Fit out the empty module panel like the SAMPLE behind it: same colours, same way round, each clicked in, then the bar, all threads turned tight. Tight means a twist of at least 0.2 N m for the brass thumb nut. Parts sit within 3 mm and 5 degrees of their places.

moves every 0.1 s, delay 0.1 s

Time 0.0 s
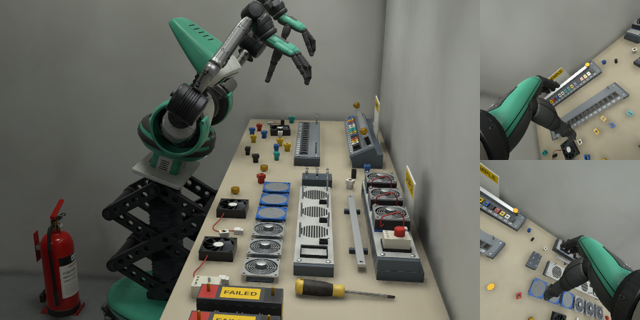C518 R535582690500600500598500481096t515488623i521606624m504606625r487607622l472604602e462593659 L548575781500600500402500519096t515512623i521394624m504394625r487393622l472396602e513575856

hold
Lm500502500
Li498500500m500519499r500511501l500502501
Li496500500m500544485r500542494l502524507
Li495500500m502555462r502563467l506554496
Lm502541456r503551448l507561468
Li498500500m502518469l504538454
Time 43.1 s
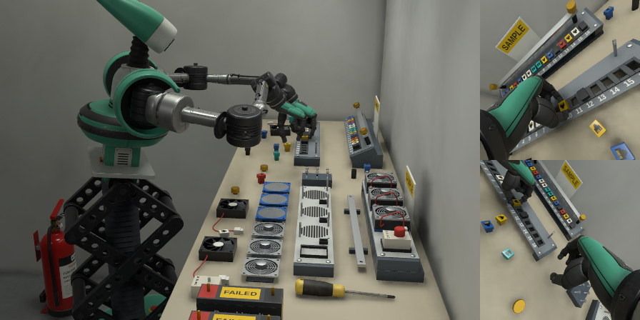C518 R540637722501600500589499546020t515522625i515572625m506544574r490540566l478539559e499601627 L559651783500600501401500513012t515472624i515436625m507455562r490457556l478458551e456602817

R487502485500461500500 L482481493t500502500i500498500
R488502485500459500500 L469486488t500504500i500495500m500501504r500502503l500502502
R489503485500459500500 L458490484500501500500m500501506r500503504l500501503
R489504485500459500500 L448495480i500497500r500502507l501502505e470496523
R489504485500459500500 L442498478m499500506l500501504e469496521
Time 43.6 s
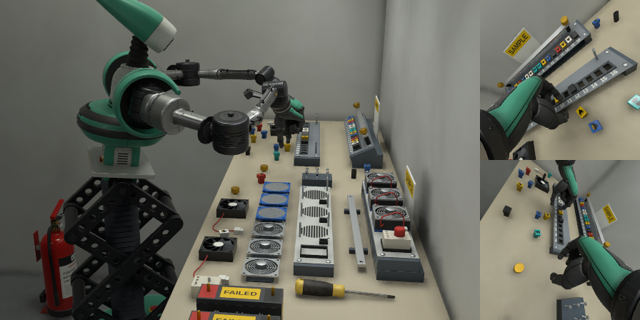C518 R534639714501600501536499593020t515522625i515572625m506544574r490540566l478539559e491602615 L542644776501600501401501513017t515475624i515431625m507456568r490460560l478459554e445599826

R489503485499458501500 L440500477m499500505r500500504e470498518
R489503485499458501500 L441501477m500501504l500500502e472499515
R489504485500458500500 L445501478499501501500m500501503r500500502e475499512
R489503485500459500500 L451500481m500500502r500500502l500500502e479499509
R488504485499458500500 L463501486e485499506
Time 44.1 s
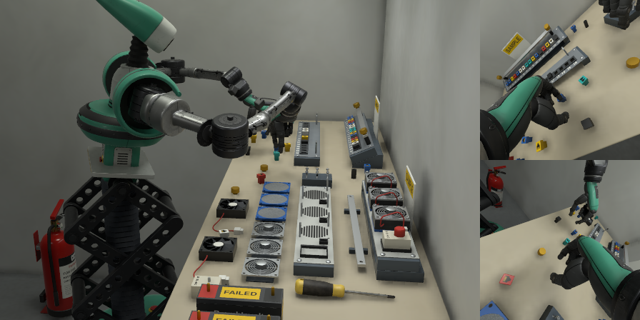C518 R528640707500600501463499593020t515522625i515572625m506544574r490540566l478539559e492605617 L512644765501600500401501514017t515476624i515431625m506457573r490460565l478460558e431599834

R488504485498458500500 L476501490l500500501
R489504485499458500500 L488500495
R489504485499458500500e511500519 Ll501501501
R489504485498458500500e510499518
R488503485498459500500e509497516
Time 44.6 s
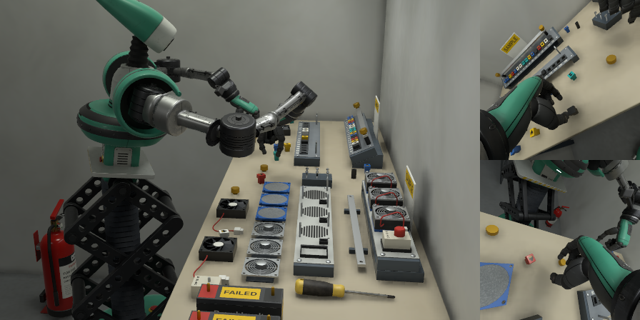C518 R522642700500600501413499549020t515522625i515572625m506544574r490540566l478539559e497606624 L506644763500600500401500514017t515476624i515431625m506456574r490460566l479461560e429598835

R488503485498459500500e508488512
R488503486499459499500e507477509
R489503486499462499500e506473507
R490503488499466500500e504475505
R493502491499475500500e503480505
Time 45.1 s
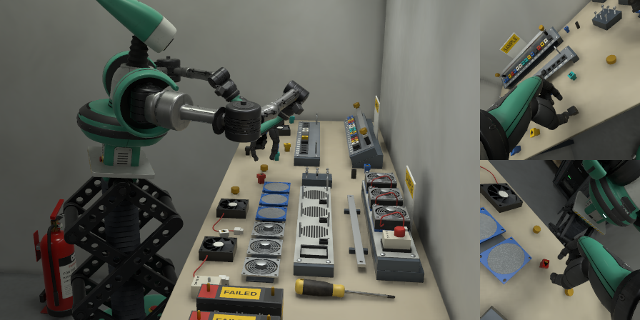C518 R516644692500600501403500474020t515522625i515572625m506544574r490540566l478539559e500596629 L506644763500600500401500514017t515476624i515431625m506456574r490460566l479461560e429598835

R496501494499484500500e501485502
R498501497499492500500e501492503
R499500499
hold
hold
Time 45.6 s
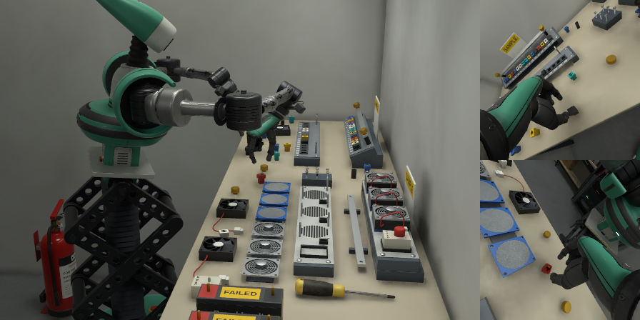C518 R515644690500600500408500460020t515522625i515572625m506544574r490540566l478539559e501591630 L506644763500600500401500514017t515476624i515431625m506456574r490460566l479461560e429598835

R500504500 L500505500
R499510500e500498500 L499510501
R499516499e500496500 L499516502
R499519499500499500500 L499519502
R499519500 L499520501
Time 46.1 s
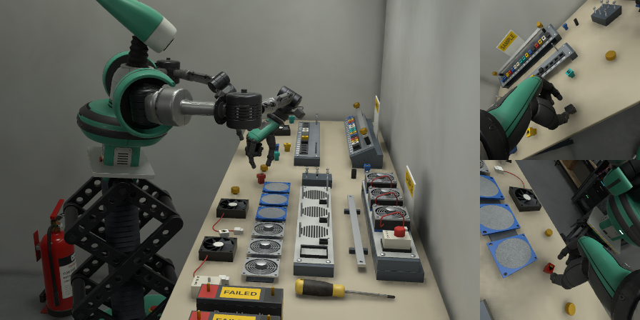C518 R514650690500600500409500460020t515522625i515572625m506544574r490540566l478539559e501591630 L505650764500600500401500514017t515476624i515431625m506456574r490460566l479461560e428601835

R499517500 L500518501
R500513500 L500512501
R500508500 L500507500
L500503500
hold
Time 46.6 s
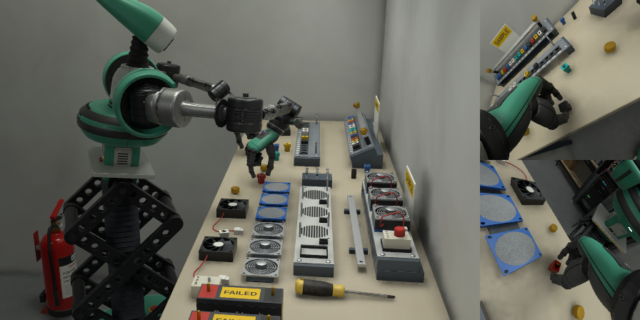C518 R514656690500600500409500459020t515522625i515572625m506544574r490540566l478539559e501594631 L505656764500600500401500514017t515476624i515431625m506456574r490460566l479461560e427603835

hold
Rt500504500i500497500 Lt500498500i499502500
Rt500506500i500495500 Lt501496500i500504500
Rt500506500 Lt500496500i500505500
Rt500506500i500495500 Li500505500
Rt500505500i500495500 Lt500497500i500505500
Rt500505500i500495500 Li500505500
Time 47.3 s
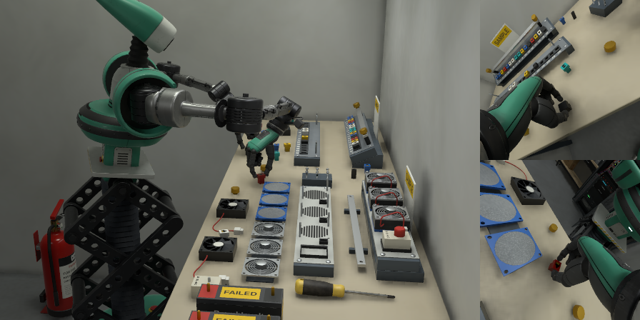C518 R514656690500600500409500459011t515529625i516566626m506544574r490540566l478539559e501594631 L506656764500600500401500514010t515472624i515436625m506456574r490460566l479461560e427603835

Rt500504499i500496499 Lt500497500i501505500
Rt501511497i501489497m500500498r500500498l501501499 Lt500501500i500502500
Rt501518494i502483494m500500497r500500497l501500497 Lt500494499i501507498m500500499r500500499l500500499
Rt502520493i503480493m500500497l501500497 Lt501486496i502514495m500500497r500500497l500500497
Rt501521493i503479493m500500497r500500497l501500497 Lt502480493i503518492l501500497
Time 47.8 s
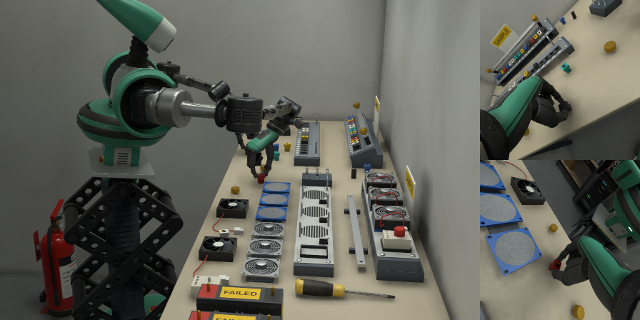C518 R514656690500600500409500459007t515532625i515564625m506544572r490540564l479539557e501594631 L506656764500600500401500514007t515470624i516440625m506456574r490460566l479461559e427603835

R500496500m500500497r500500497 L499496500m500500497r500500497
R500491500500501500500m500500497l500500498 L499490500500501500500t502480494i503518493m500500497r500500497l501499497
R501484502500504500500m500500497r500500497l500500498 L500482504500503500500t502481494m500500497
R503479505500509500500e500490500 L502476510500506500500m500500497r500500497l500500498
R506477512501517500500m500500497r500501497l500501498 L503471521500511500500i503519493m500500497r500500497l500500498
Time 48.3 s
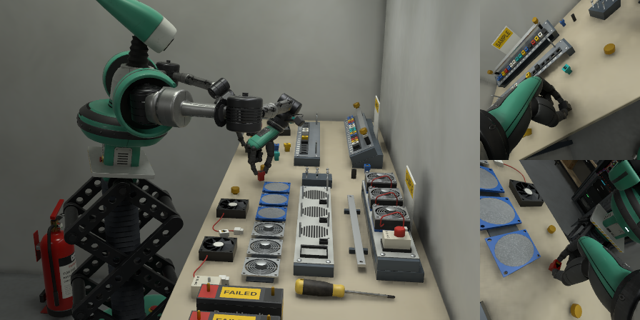C518 R514653690500600499408500461007t515532625i515564626m506544568r490540560l479539554e501593630 L505652764500600500401500516005t515468624i516440625m506456569r490460561l479460555e427602835

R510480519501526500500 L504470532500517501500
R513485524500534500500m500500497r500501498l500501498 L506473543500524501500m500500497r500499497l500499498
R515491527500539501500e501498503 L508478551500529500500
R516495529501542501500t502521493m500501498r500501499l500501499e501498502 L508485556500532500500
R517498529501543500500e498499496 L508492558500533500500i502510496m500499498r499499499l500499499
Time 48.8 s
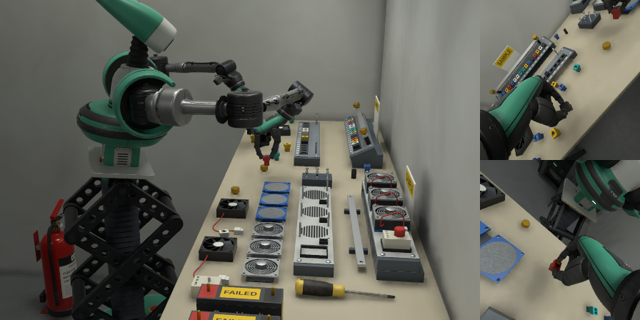C518 R521643702499600500402500518007t515532625i515564626m506544564r490541557l478541551e502590632 L509638786500600500415500553000t516460621i517450622m506456565r491459557l479460552e415596839

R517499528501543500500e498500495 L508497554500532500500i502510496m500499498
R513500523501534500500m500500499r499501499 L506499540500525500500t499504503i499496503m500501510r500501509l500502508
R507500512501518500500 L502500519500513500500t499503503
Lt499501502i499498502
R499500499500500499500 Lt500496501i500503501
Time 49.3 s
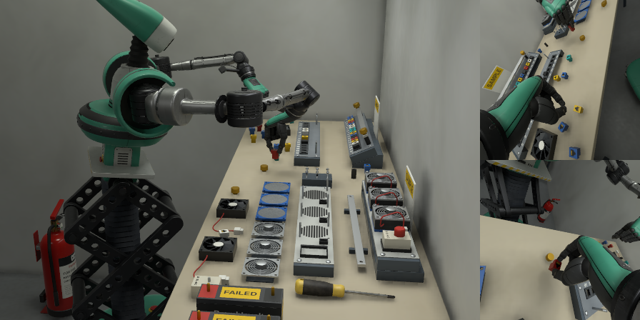C518 R527643713499600500425499566008t515532625i515564626m506545563r490542556l478541551e501590631 L512637806500600500443500582000t515463624i516446625m507457573r490460565l478461559e419597838

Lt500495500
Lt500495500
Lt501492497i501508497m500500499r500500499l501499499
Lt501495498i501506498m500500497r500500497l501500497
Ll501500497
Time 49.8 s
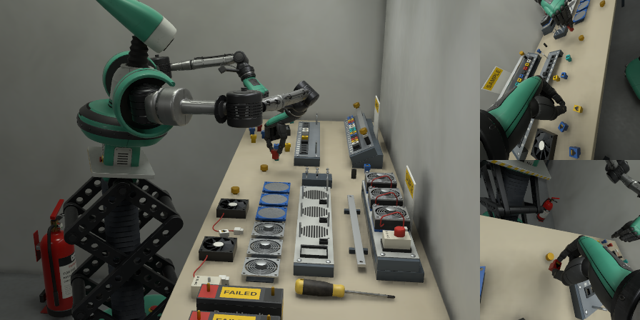C518 R527643712500600500425500566008t515532625i515564626m506545563r490542556l478541551e501590631 L512636805500600500443500582000t515459625i516448626m506457574r490460566l479461560e419597838

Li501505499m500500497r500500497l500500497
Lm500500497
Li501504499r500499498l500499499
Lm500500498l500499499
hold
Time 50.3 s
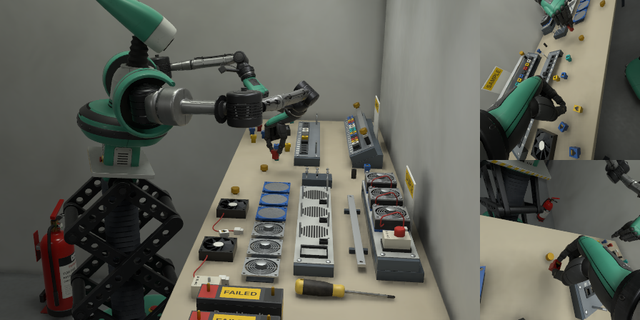C518 R527643712500600500425500566008t515532625i515564626m506545563r490542556l478541551e501590631 L512636805500600500443500582000t515460624i517449626m507456569r490459561l479460556e419597838

hold
R502495504500505500500 L502500495500496500500t500496498
R504489508500512500500 L504502489500490500500t500499499i500500499m500500501r499500501l500500501
R508481514500521500500 L508504480500482500500t500508500i499490501m500500504r499500502l500500502
R511474519500529500500 L511506473500475500500t500515500i497479501m500500506r500502503l500500503
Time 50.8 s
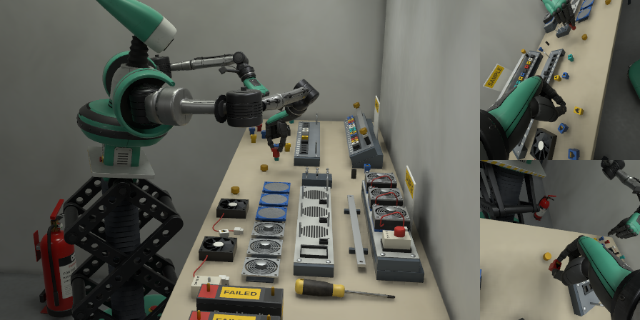C518 R528641715500600500433500574008t515532625i515564626m506545563r490542556l478541551e501588630 L514637802499600500435500576000t515461624i517449625m507456569r490459561l478460556e418597838

R513468524501536500500e497483497 L513507465500468500500t500514500i498480500r500501503l500500502
R515465527501540500500e496475499 L515508459500464499500i499488498r500500502l500500502
R516464528501541500500 L517508456500462499500r500500502
R515464529500541500500 L517507457500462499500r500500502
R514467527500539500500 L516507462500465499500r500500501l501501501
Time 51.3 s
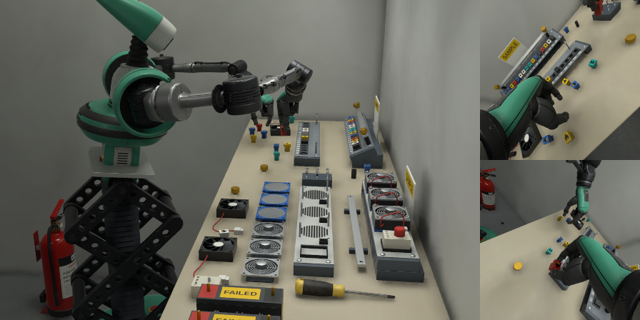C518 R536624728499600500494500600008t515532625i515564626m506545563r490542556l478541551e499577632 L521641783499600500403499526018t515476624i515430625m507456574r490460565l478460559e428597835

R513470524501534500500e496470514 L514506467500470499500
R509478517501525499500 L510505476500478499500t500499500
R505486511500517499500 L506503484500485499500e521499489
R502493505
R501497502500503500500 L500499498500498500500
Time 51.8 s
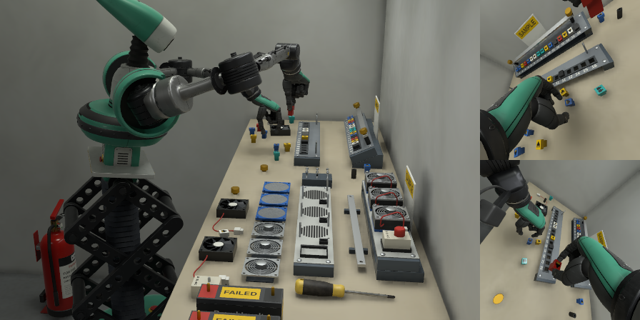C518 R542612737500600500541500591008t515532625i515564626m506545563r490542556l478541551e498566638 L526644769500600500401500485017t515476624i515430625m507456574r490460566l479461560e442597828

L500499500
hold
R500500500500500499500 L499500501
R501504503500505499500 L494499506500503500500
R504509508500511500500 L488497513500507500500
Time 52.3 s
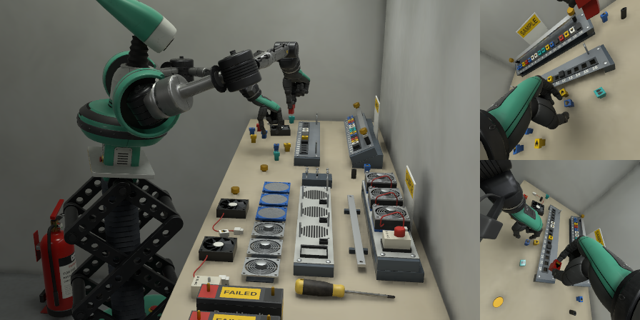C518 R542612737500600500542500591008t515532625i515564626m506545563r490542556l478541551e498566638 L526644769500600500401500484017t515476624i515430625m507456574r490460566l479461560e441597829

R507518515500520500500 L479495524500514500500
R511524521500529500500e500485529 L471494534500519501500
R513531526500536500500e500483543 L465492542500523501500
R515534528500540500500e501489555 L461490546500526500500
R516535529500542500500e500497563 L459490547500527500500
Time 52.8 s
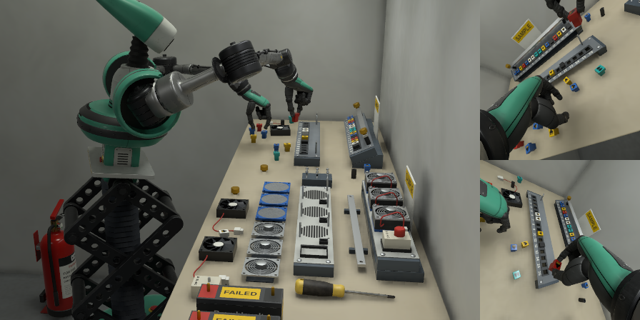C518 R548624747499600500579501561008t515532625i515564626m506545563r490542556l478541551e499560656 L513641785500600500401500515017t515476624i515430625m507456574r490460566l479461560e415595839

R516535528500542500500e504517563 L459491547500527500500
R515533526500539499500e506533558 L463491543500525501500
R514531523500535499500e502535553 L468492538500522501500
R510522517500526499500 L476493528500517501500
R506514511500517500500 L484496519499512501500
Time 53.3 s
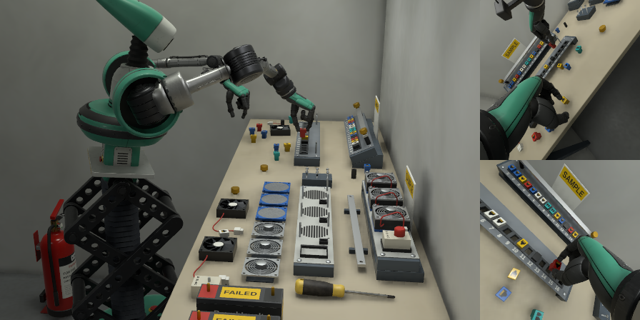C518 R556641760500600500600500498008t515532625i515564626m506545563r490542556l478541551e500573684 L494636808501600501417500555017t515476624i515430625m507456574r490460566l479461560e392593839

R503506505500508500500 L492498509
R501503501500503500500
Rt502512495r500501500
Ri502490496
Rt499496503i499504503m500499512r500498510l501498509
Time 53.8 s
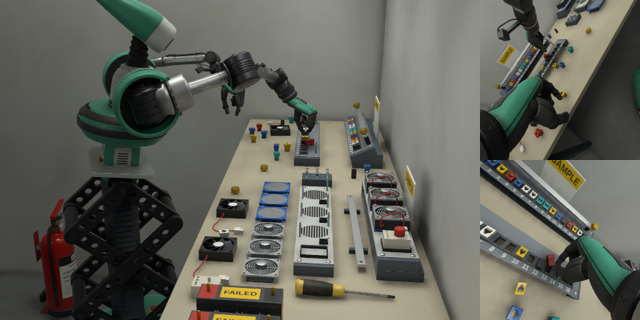C518 R557643762500600500599500487000t516543622i517553623m506545562r490542556l478541551e499575688 L491636811500600500421500561017t515476624i515430625m507456574r490460566l479461560e391593839

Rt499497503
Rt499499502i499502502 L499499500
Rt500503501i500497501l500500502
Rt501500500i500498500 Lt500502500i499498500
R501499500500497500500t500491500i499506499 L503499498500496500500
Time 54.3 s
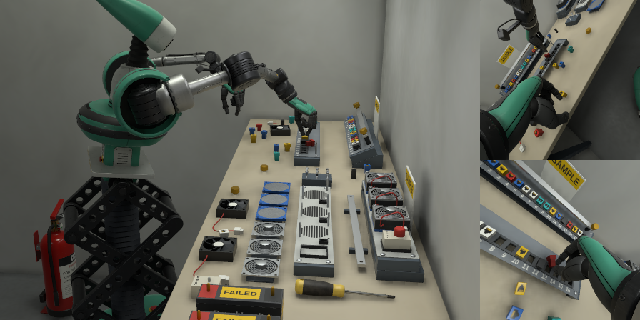C518 R557643762500600500599500487000t515541625i516555626m506544574r490540566l479539560e499575688 L491635811500600500421500561017t515476624i515430625m507456574r490460566l479461560e391593839

R502498500500493500500t500485500i499512499 L507497495500491500500i500499500
R505496500500486500500t500481500i499518499 L514494490500481500500
R507494500500478500500t500482500i499518500 L521490485500472500500
R509493500500474499500i500512500 L524488481500467499500
R509493500501473499500e507500480 L525487481501465499500
